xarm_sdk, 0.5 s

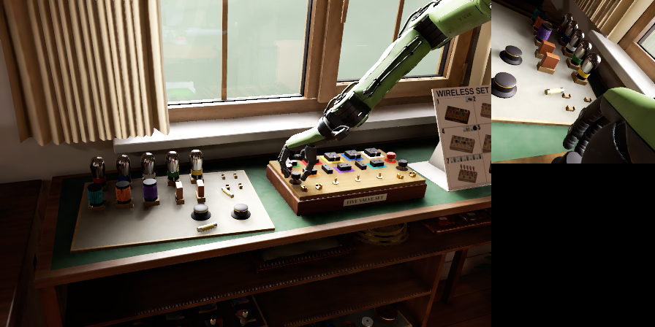R 305 -511 80, 6 -3 -100, 77 -64 6, 27, tips 15 26 124, 23 68 125, 6 68 125, -10 41 63. Base. Camera 758 376 569, -30 -85 -43, -95 32 3
arm.set_servo_cartesian([304.9, -511.1, 79.5, 176.3, -0.9, 50.3])
arm.set_gripper_position(240)
arm.move_thumb(14.7, 25.6, 124.3)
arm.move_index(23.4, 67.6, 125.1)
arm.move_middle(6.2, 67.9, 125.3)
arm.move_ring(-9.9, 41.1, 62.9)
base.move(0.0, 0.0, 0.0)

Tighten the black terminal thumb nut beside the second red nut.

arm.set_servo_cartesian([314.5, -512.0, 79.5, 175.3, -0.7, 51.3])
arm.set_gripper_position(146)
arm.move_thumb(14.9, 25.8, 124.4)
arm.move_index(23.4, 67.7, 125.1)
arm.move_middle(6.1, 67.5, 125.1)
arm.move_ring(-9.9, 40.1, 65.9)
